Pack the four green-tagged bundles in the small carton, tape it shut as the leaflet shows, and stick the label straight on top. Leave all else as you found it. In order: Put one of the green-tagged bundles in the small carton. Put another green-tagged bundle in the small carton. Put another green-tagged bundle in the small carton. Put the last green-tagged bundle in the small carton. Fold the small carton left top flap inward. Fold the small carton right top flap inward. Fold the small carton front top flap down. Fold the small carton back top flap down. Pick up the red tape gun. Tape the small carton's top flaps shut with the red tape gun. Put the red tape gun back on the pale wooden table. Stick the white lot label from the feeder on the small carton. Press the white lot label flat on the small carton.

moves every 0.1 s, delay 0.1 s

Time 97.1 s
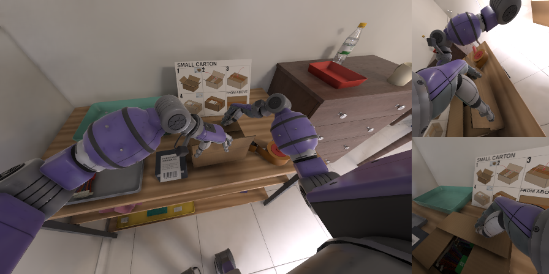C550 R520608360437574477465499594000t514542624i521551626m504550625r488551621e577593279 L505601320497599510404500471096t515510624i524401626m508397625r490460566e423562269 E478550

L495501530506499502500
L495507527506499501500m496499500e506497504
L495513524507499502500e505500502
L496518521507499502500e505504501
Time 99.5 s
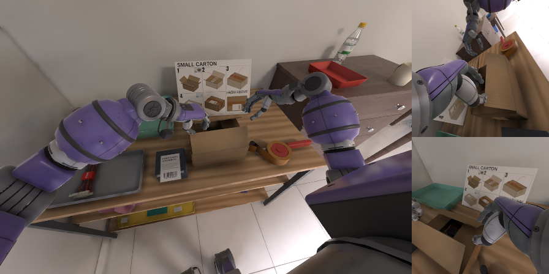C550 R550593358449584481465500594038t515520624i521573625m504573625r487574622e594583277 L489592336511598516422518440051t515484625i524418625m506417625r490460566e413564261 E478550

R556500491503499490500 L476492501492480484500
R556499490503499490500 L475491501492479483500
R555500490503500490500 L476492500493480484500
R554500491503500490500 L476492500493480484500
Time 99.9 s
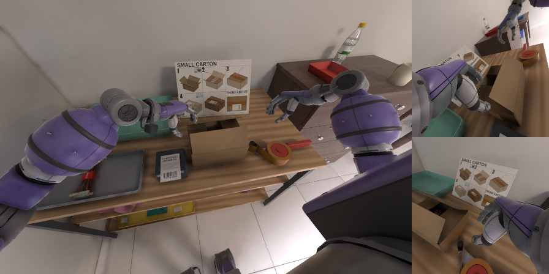C550 R574593355461591485465500594038t515520624i521573625m504573625r487574622e603578271 L479589336530595512449526418060t515491625i524416625m506416625r490460566e406568252 E478550

R554500491503500489500 L476492501492480484500
R553502491504500489500 L476492500492479483500
R547506492504500489500 L478493500493480484500
R537514493503500490500 L481494499494483487500
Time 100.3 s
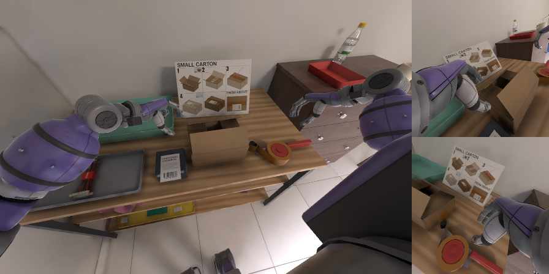C550 R597594352474596491465499594038t515520624i521573625m504573625r487574622e607574266 L470585335549586514482525405060t515491625i524415625m506415625r490460566e403572244 E478550

R525523495503500490500 L485496500495488490500
R513534497503500490500 L492498500497494495500
R504540499503500489500
R500543499503500490500
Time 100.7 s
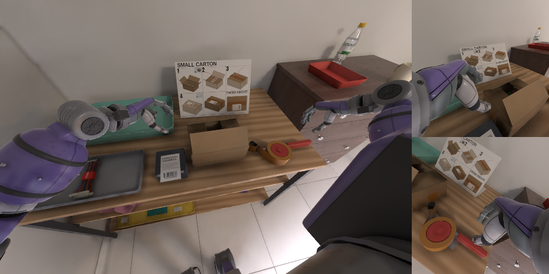C550 R606605350488599495465500594038t515520624i521573625m504573625r487574622e606578261 L465583335556581517499521402060t515491625i524415625m506415625r490460566e402573241 E478550

R499539499503500491500e488518488
R499530499503500494500
R498519500502500496500
R499509500
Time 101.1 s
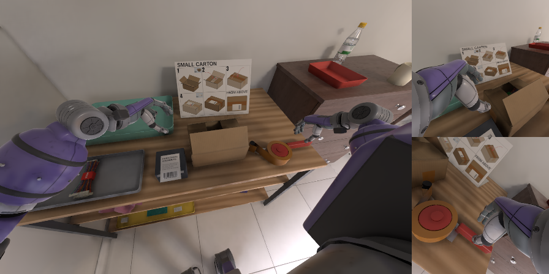C550 R607619350499600500465500594038t515520624i521573625m504573625r487574622e602583258 L465583335556581517499521402060t515491625i524415625m506415625r490460566e402573241 E478550

hold
R500500500
hold
R500503500
R500511501
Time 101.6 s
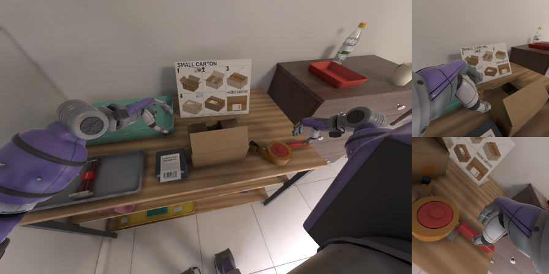C550 R607621350500600500465500594038t515520624i521573625m504573625r487574622e602584257 L465583335556581517499521402060t515491625i524415625m506415625r490460566e402573241 E478550

R499519501
R499524501
R500526500
R500524500
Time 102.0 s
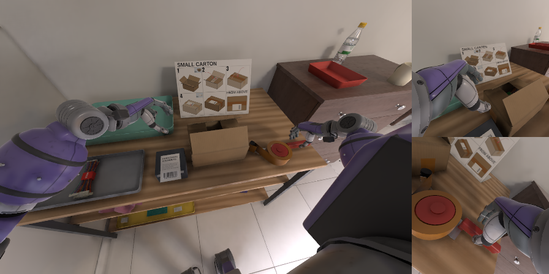C550 R606631350500600500465500594038t515520624i521573625m504573625r487574622e600586258 L465583335556581517499521402060t515491625i524415625m506415625r490460566e402573241 E478550

R500520500
R500516500
R500511500
R500508500
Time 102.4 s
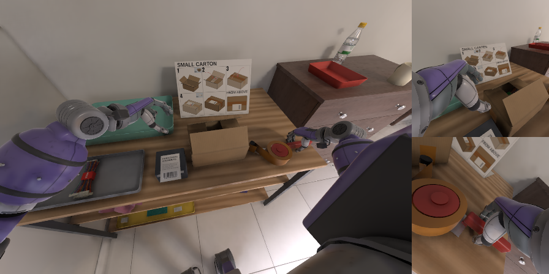C550 R606637350500600500465500594038t515520624i521573625m504573625r487574622e598588258 L465583335556581517499521402060t515491625i524415625m506415625r490460566e402573241 E478550

R500505500
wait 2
R500500500
R500499500
hold
R500499500
R500499500
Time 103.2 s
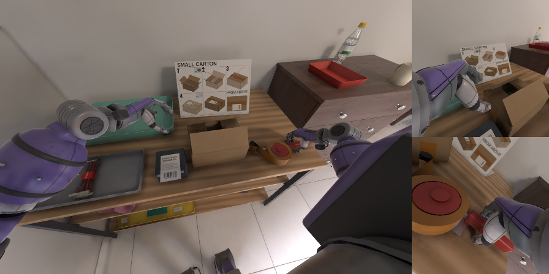C550 R606638350500600500465500594038t515520624i521573625m504573625r487574622e598588258 L465583335556581517499521402060t515491625i524415625m506415625r490460566e402573241 E478550

hold
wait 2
Rt515513500i501492501m500490501
Rt518527495i501482495m500483493
Rt516538485i501482495m500483493
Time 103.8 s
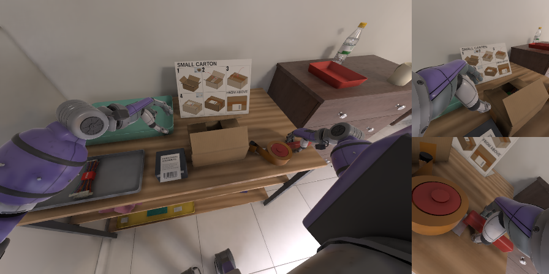C550 R606638350500600500465500594019t527530624i522565625m504564625r487574622e598588258 L465583335556581517499521402060t515491625i524415625m506415625r490460566e402573241 E478550

Rt509539478i499483494m501484492
Rt503538476i499484493m501485491
Rt497531470i498484492m501486490
Rt495525467i498485491m500487489
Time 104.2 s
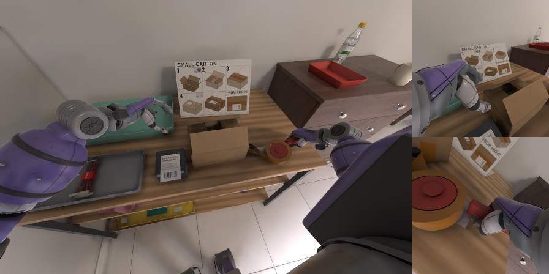C550 R606638350500600500465500594000t535563607i522552619m505546613r487574622e598588258 L465583335556581517499521402060t515491625i524415625m506415625r490460566e402573241 E478550

Rt495524466i498485491m500488488
R500499500500501501500i498486490m500489487
Rt496522469i497486490m500490487
Rt499522469i498486490m501492487
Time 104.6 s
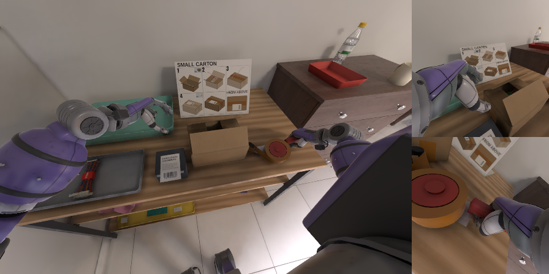C550 R606638350501600500465500594000t534565604i521548615m505533599r487574622e598588258 L465583335556581517499521402060t515491625i524415625m506415625r490460566e402573241 E478550

Ri498487490m501492486
Rm501493487
Rm500494487
R500498500i499491495m499495486
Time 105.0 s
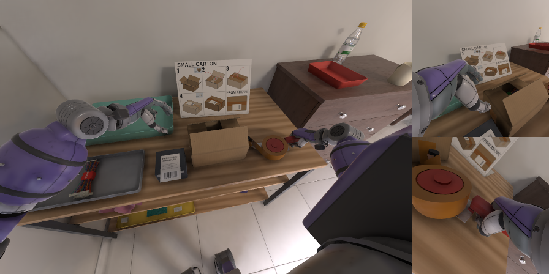C550 R606638350501600500466500594000t536568600i521544610m506528587r487574622e598588258 L465583335556581517499521402060t515491625i524415625m506415625r490460566e402573241 E478550

R500497500i499492496m498496486
hold
hold
hold
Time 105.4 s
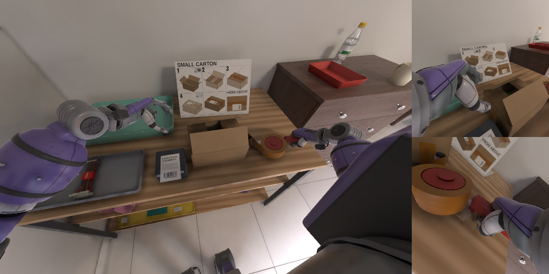C550 R606638350500600500465500594000t536568599i521543610m505527578r487574622e598588258 L465583335556581517499521402060t515491625i524415625m506415625r490460566e402573241 E478550

Rt509484512i499488489m501504497r500490501
Rt517472514r500483495
Rt509477515i498489489r500483495
Rt507481507i497491488r501484493
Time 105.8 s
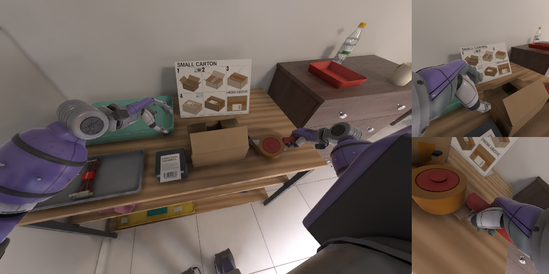C550 R606638350500600500466500594000t553550608i520534601m505529577r487559618e598588258 L465583335556581517499521402060t515491625i524415625m506415625r490460566e402573241 E478550

Rt503481504i496492487r502485492
Ri497492487m501503498r502486491
Rt504484500i498493487r502487490
Rt508491497i501495489r502488489
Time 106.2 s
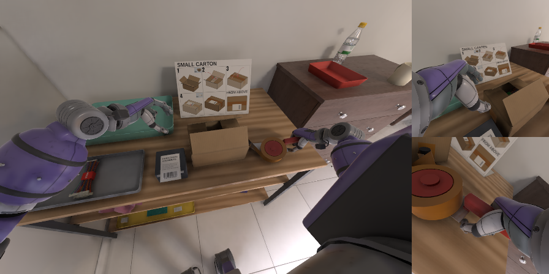C550 R606638350500600500466500594000t557531612i517527589m506529576r489541608e598588258 L465583335556581517499521402060t515491625i524415625m506415625r490460566e402573241 E478550

Rt507495497i502497492r502489488
hold
Rt495497501i501498496r501491487 L500500500
Rt489497503i501498495m500503498r501492487
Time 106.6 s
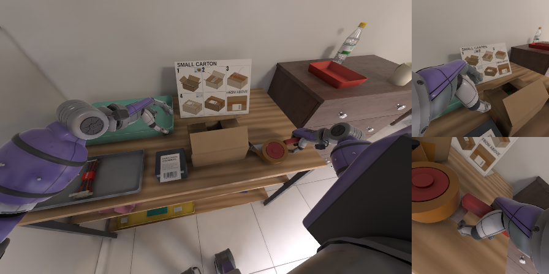C550 R606638350501600500466500594000t560527611i519525582m506530576r491529595e598588258 L465583335556581517499521402060t515491625i524415625m506415625r490460566e402573241 E478550

Rt484499507i500505500m499503496r500500495
Rt483521505i500506502r500498491
Rt489527498m498503495r500499492
Rt493533488i500503501m498502495r500498491
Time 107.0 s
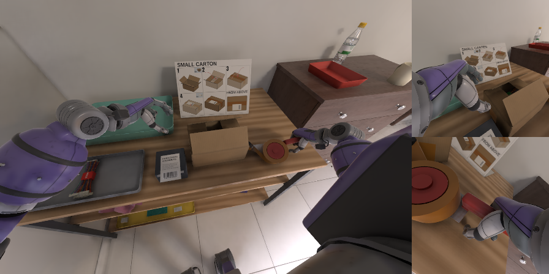C550 R606638350500600500465500594000t541540617i519531583m505532575r492525582e598588258 L465583335556581517499521402060t515491625i524415625m506415625r490460566e402573241 E478550

Rt495532483i500503500m499502494r500500493
Rt496529482r500501494
Rt496519490i500501499r500502495
Rt499509496i500500498r500502495
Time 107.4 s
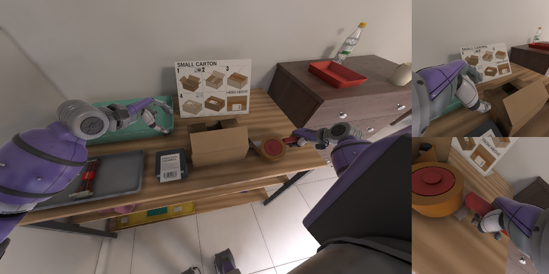C550 R606638350500600500465500594000t538568603i520536585m504533573r492525573e598588258 L465583335556581517499521402060t515491625i524415625m506415625r490460566e402573241 E478550

Rt501503500i499499497m500502495r500503496
Rt502502500i499498497r499503496
hold
Rt502504498r499502495
